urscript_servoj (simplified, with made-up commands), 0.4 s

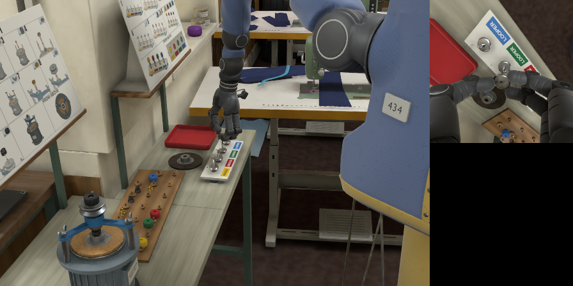R joints 16 126 -114 116 11 1 -6, -54 -859 89, 8 -15 -99, 14 98 -14, 18, tips 0 -22 159, 15 18 160, -15 18 160. Torso joints 746. Base. Camera 1063 538 936, -55 -71 -44, -78 63 -4
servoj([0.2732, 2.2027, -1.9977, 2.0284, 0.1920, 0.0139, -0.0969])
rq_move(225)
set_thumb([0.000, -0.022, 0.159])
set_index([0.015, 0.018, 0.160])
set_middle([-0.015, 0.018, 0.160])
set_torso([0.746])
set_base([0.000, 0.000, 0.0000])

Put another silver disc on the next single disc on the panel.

servoj([0.2833, 2.1781, -2.0168, 2.0168, 0.2010, -0.0063, -0.0947])
rq_move(251)
set_thumb([0.000, -0.018, 0.157])
set_index([0.015, 0.016, 0.159])
set_middle([-0.015, 0.016, 0.160])
set_base([0.000, 0.000, -0.0005])
